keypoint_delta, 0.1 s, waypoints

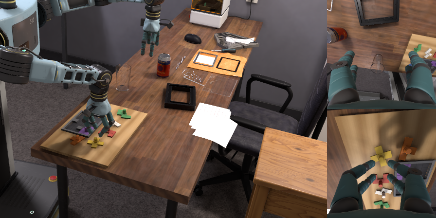R -162 844 1238, 0 100 0, -93 0 38, 25, tips 19 -21 131, 19 21 131, -19 21 131, -19 -21 131. L 5 669 1643, 0 100 0, -17 0 -99, 112, tips 19 66 131, 19 -66 131, -19 -66 131, -19 66 131. Base. Camera 1659, 5 51 86, 100 -9 0

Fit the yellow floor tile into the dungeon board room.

R499502501498500500506501496t500502500i500497500m500497500r500503500 L500500499 B500500500
